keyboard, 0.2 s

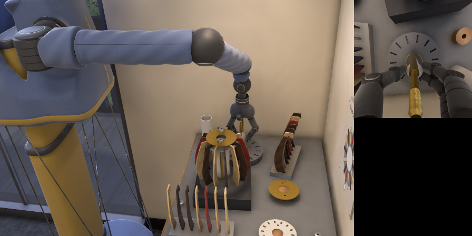R 213 958 1423, 0 100 0, -92 0 40, 35, tips 0 -28 176, 15 30 178, -15 28 178. Base. Camera 1071, -5 51 86, 100 10 0

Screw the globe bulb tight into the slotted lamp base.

> w2 q18 x1 index 0 -1 0
